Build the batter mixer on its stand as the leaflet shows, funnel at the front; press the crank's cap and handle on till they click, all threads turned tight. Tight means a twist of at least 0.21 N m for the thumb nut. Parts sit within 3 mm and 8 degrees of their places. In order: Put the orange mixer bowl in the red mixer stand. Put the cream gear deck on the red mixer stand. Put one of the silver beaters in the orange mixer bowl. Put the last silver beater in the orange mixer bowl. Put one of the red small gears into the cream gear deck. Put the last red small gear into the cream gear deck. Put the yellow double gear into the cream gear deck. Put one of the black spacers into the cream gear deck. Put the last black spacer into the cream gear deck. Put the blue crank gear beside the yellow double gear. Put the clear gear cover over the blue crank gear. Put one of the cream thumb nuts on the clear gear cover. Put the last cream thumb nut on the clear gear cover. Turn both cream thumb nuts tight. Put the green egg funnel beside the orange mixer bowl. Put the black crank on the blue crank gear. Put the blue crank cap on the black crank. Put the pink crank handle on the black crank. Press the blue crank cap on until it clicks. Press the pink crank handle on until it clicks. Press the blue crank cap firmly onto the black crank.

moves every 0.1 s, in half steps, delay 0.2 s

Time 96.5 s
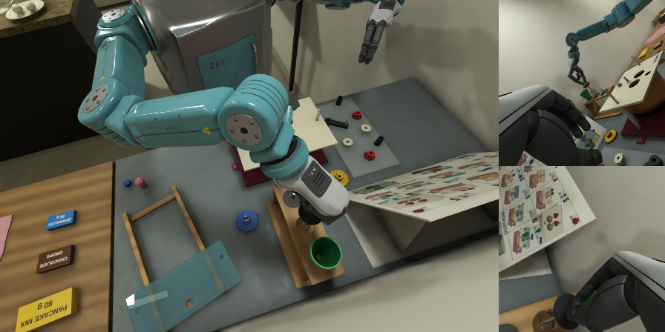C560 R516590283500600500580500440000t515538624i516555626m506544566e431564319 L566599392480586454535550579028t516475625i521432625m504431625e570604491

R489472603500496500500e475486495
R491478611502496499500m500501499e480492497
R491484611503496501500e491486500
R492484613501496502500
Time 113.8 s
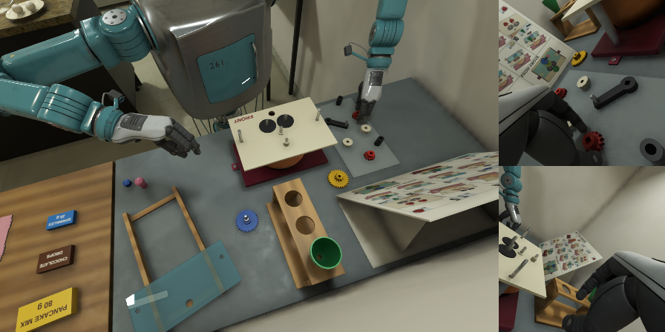C560 R453596316548587492586451486014t515526624i515568625m507544574e345570353 L573641379500600500514500599018t515476624i515430625m506456574e579538449

hold
hold
hold
hold
Lt500495500i500504500
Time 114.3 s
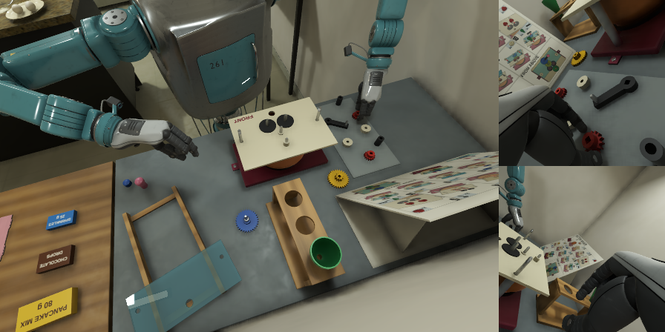C560 R453597316549587493586450487014t515526624i515568625m507544574e344570353 L573641379500600500514500599018t515476624i515430625m506456574e579538449

hold
L501500497t500495500i500504500
Lt500496500i500504500
Lt500496500i500504500
Li500505500
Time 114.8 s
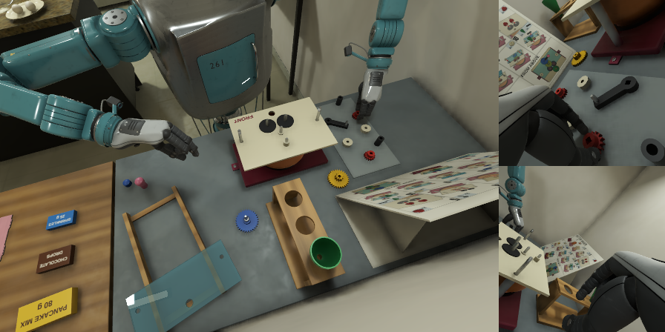C560 R453597316549587493586450487014t515526624i515568625m507544574e345570353 L573641379500600500514500599010t515471624i515435625m506456574e580538449

Lt500497500i501505500
Lt500496500i501505500
Li501505500
Lt500499500i500502500
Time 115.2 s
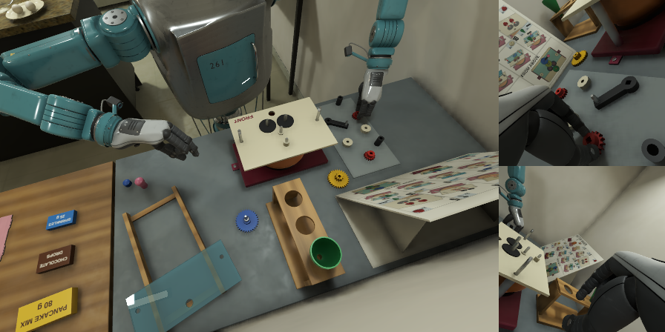C560 R453597316549587493586450487014t515526624i515568625m507544574e345570353 L573641379500600500514500599004t515467624i516440626m506456574e580538449

Lt500495498i500506498m500500499
Lt500490497i501510496m500500497
L501490502t501489496i502511496
L500470500t501488496i502511496m500500497
L497446499500502500500m500500497
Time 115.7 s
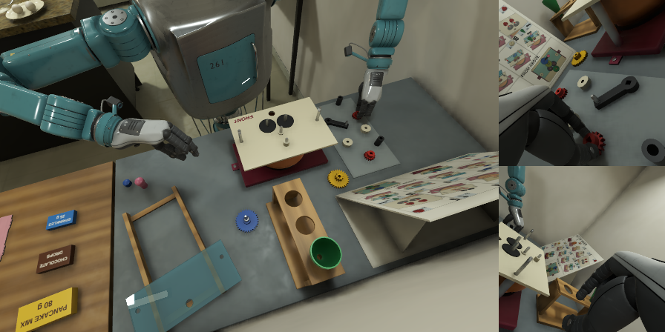C560 R453597316549587493586450487014t515526624i515568625m507544574e345570353 L574640379500600500513500599002t515466624i516442625m506456572e580538450

L495422498500506500500m500500497
L486406494500510500500m500500497
L472400490500512500500
L457406482501514502500m500500497e485472510
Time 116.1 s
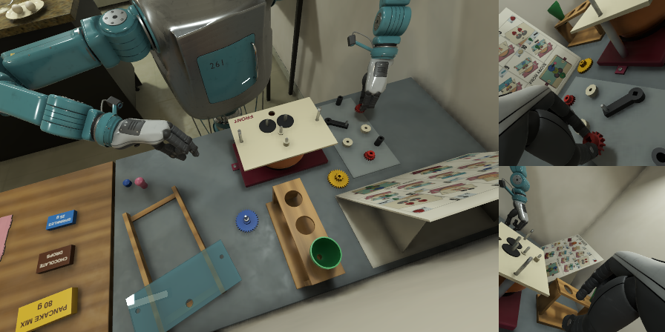C560 R453597316549587493586450487014t515526624i515568625m507544574e345570353 L573628379500600500516500599002t515466624i516442625m507456569e580541464

L441416475501514502500e482460487
L426432467500514500500m500500497e479454468
L412450463500512500500
L406466459500512500500m500499498
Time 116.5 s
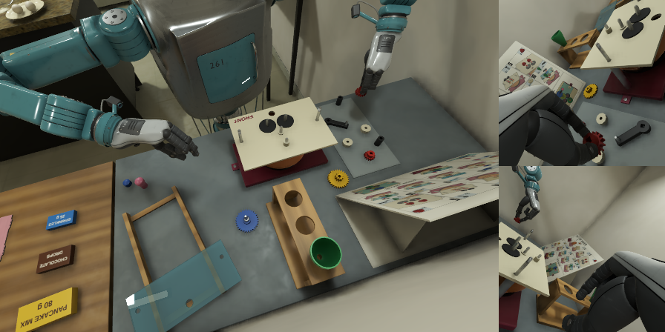C560 R453597316549587493586450487014t515526624i515568625m507544574e345570353 L563608375500600500526500597002t515466624i516442625m507456566e577533463

L402476459501512502500e471458436
L402482459499510503500e479476434
L401484458498510501500e486490435
L401486458498512501500e488498430
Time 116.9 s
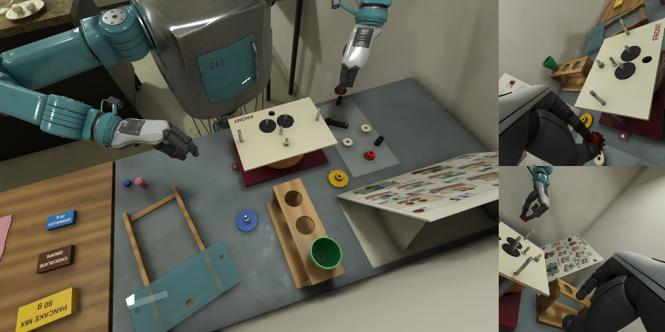C560 R453597316549587493586450487014t515526624i515568625m507544574e345570353 L540601365500600501535499594002t515466624i516442625m507455564e571524449

L401490458500512500500e486502426
L406496459501512502500e500528423
L413506464499512503500e525572419
L438514472498508501500e535592429
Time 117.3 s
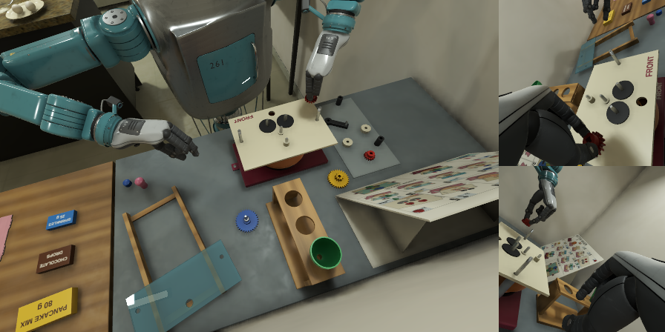C560 R453597316549587493586450487014t515526624i515568625m507544574e345570353 L521599357501600501542499591002t515466624i516442625m507455563e568525433

L469520485e528572458
L488520495498502501500e515542481
L497512499e508514498
hold
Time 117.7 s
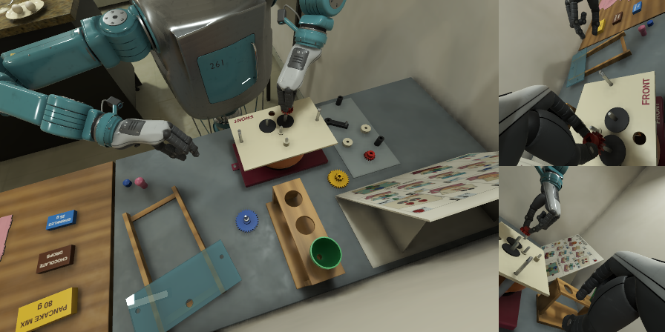C560 R453597316549587493586450487014t515526624i515568625m507544574e345570353 L510602353501600501546499589002t515466624i516442625m507455563e573540423

hold
hold
L500504504496498500500
L500508504
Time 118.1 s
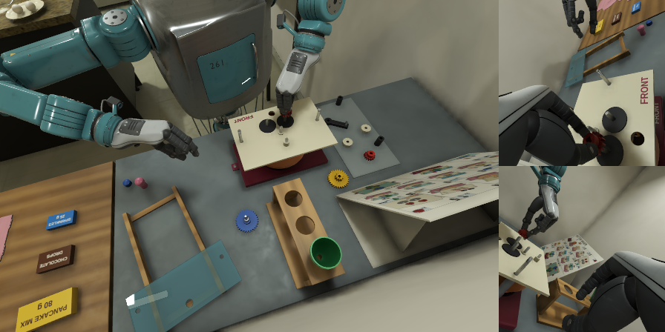C560 R453597316549587493586450487014t515526624i515568625m507544574e345571353 L510603352500600500547500588002t515466624i516442625m507455563e573540423

L502512504496498500500
L501516502
L500522500t502489497m500500499
L498524501
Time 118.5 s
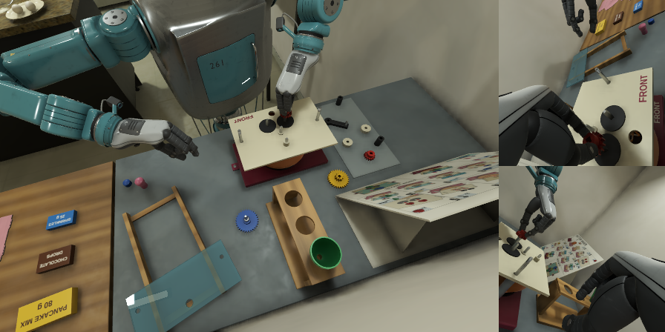C560 R453597316549587493586450487014t515526624i515568625m507544574e345571353 L510606353500600497545503589002t515466624i516442625m507455563e574541424

L500524500
L500520500
L500512500
hold
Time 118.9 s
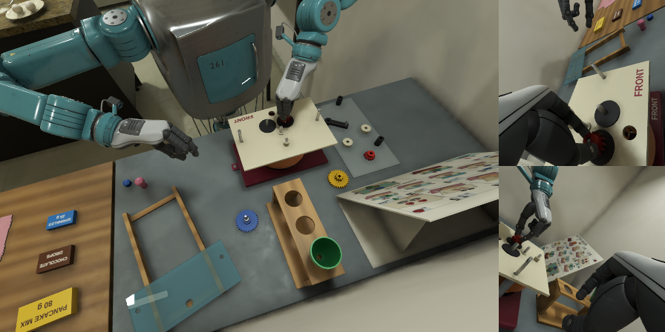C560 R453597316549587493586450487014t515526624i515568625m507544574e345571353 L510610353500600497545502589002t516466624i516442625m507455563e574543422

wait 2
Lt501494498i501505498
L500502500t499500500i500501500
L500500500t500501500i500499500
L500496500t500502500i500499500
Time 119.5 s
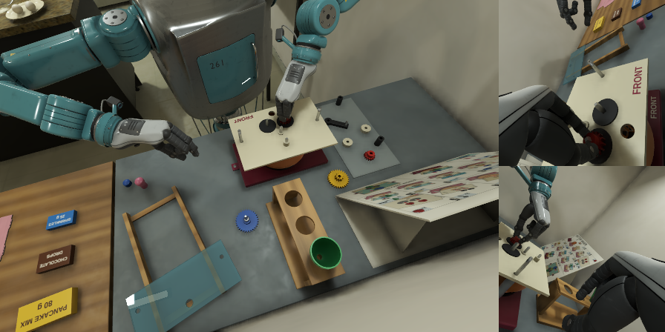C560 R453597316549587493586450487014t515526624i515568625m507544574e345571353 L510611353500600497546502589003t516466624i516441625m507455563e574543422

L500478500t501502500i500498500
L504456498500502500500t500503500i499497500
L520430496500506500500t500508500i499491500m500501504e505486527
L541422492502512499500e513496534
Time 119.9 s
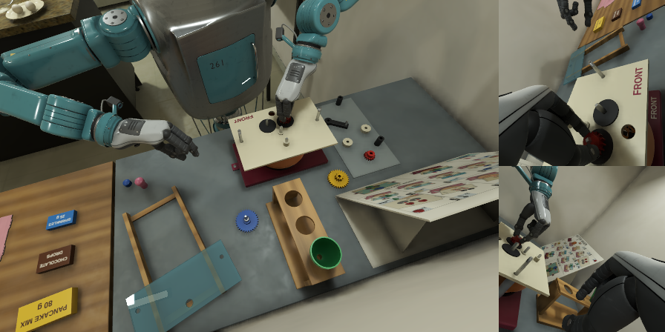C560 R453597316549587493586450487014t515526624i515568625m507544574e345571353 L511606353500600497546502589007t516469624i516439625m507455563e574541423

L571450485503516501500i500494500m500501508e524522533
L595488479503516501500i500497500m500500505e530542527
L608520477502514499500m500499504e528546523
L606538478500512500500m500500502e517532516
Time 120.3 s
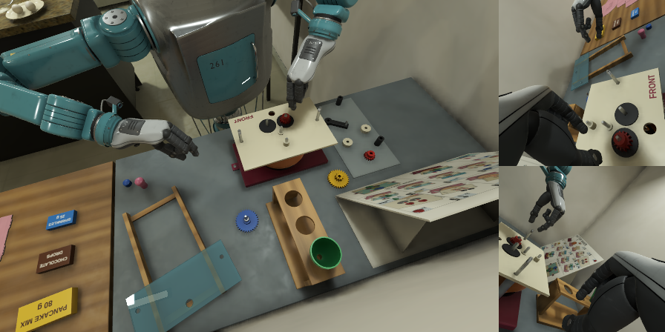C560 R453597316549587493586450487014t515526624i515568625m507544574e344570353 L521596351500600498553502585017t515476624i515431625m507457569e579544430

L601548478500512500500m499500502e513530507
L601548476501510497500m499500502e508526498
L601550478501510497500m500500502e503524489
L600552479501512497500e501524484
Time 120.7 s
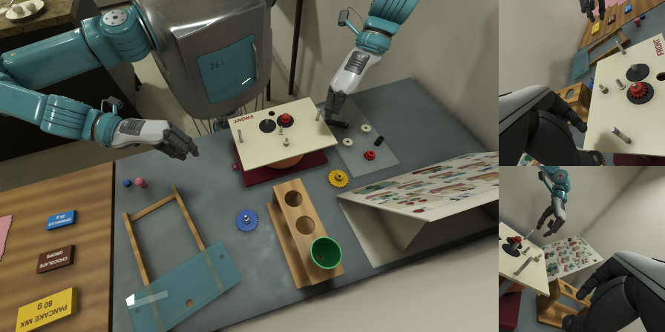C560 R453597316549587493586450487014t515526624i515568625m507544574e344570353 L543604346499600499560501580019t515476624i515429625m506456572e582551432

L597558478499512498500e500536475
L591562479499512498500m500500501e497542465
L575570483502510499500e490532460
L559572487502510499500e483516455
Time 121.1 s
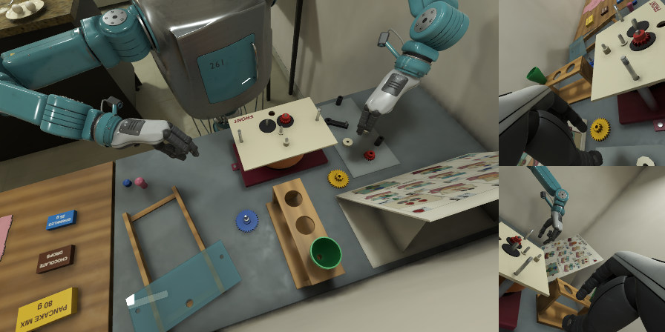C560 R453597316549587493586450487014t515526624i515568625m507544574e344570353 L564615341499600499567501575019t515476624i515429626m507456574e582559427

L536558492499508498500e485506463
L518538495e489500474
L506520499499502498500e493498488
L502508499
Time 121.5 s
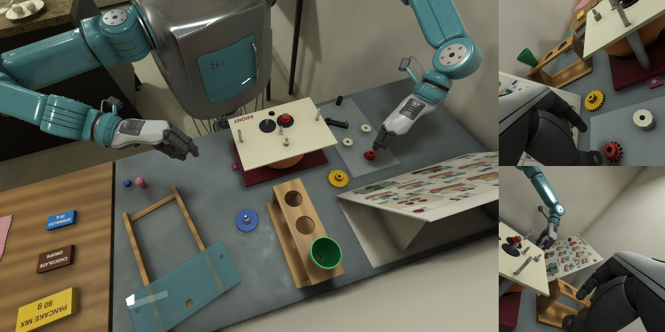C560 R453597316549587493586450487014t515526624i515568625m507544574e344570353 L575629339499600500571501570019t515476624i515429626m506456574e579561419

hold
hold
hold
L500496518500496500500
L502490538500490500500e523488551
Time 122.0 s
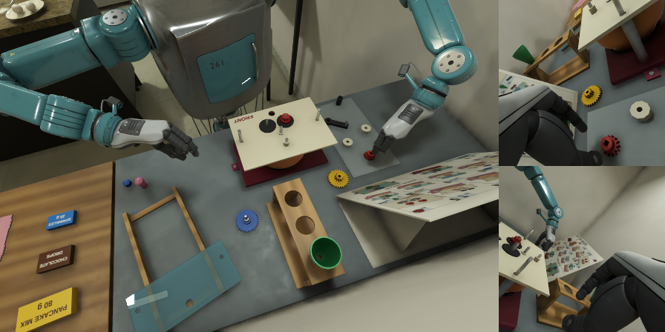C560 R453597316549587493586450487014t515526624i515568625m507544574e345570353 L575630339500600500572500570019t515476624i515429626m506456574e578561418

L503484566500482500500
L505478586500476500500
L504476597500474500500
L501476601500474500500
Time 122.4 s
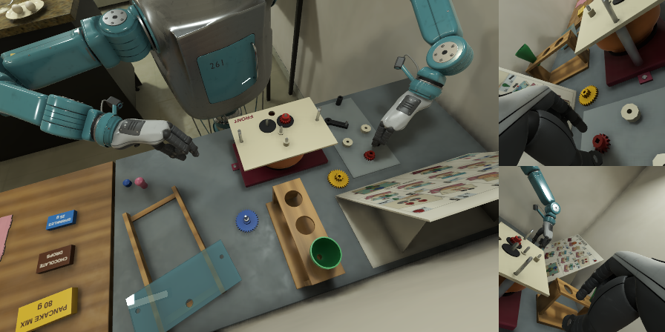C560 R453597316549587493586450487014t515526624i515568625m507544574e345570353 L576628349500600500565500576019t515476624i515429626m506456574e584556435

L502478603501474502500
L502478603503472501500
L502476603503472501500
L501476601503474501500
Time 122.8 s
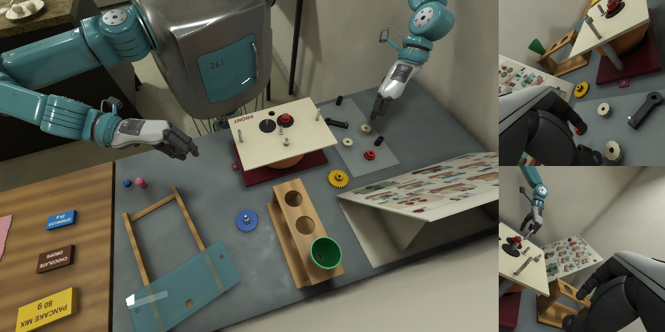C560 R453597316549587493586450487014t515526624i515568625m507544574e345570353 L577623370500600499548501588019t515476624i515429626m506456574e585551460

L501480592503478501500
L502484580503480501500
L504484575502480499500e471680574
L504484577502480499500e459678547
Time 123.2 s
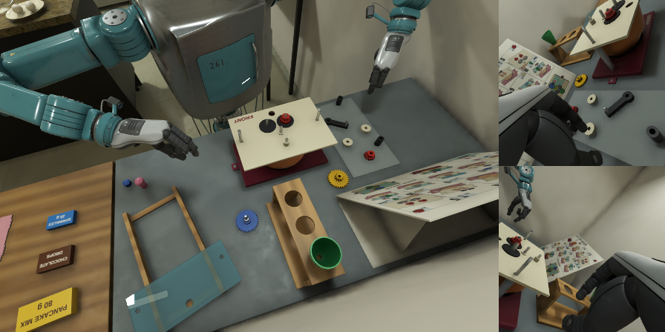C560 R453597316549587493586450487014t515526624i515568625m507544574e345570353 L577618390500600499532501595019t515476624i515429625m506456574e581567486

L508486579504478500500
L507490560504484500500
L504494538504490500500
L503498519
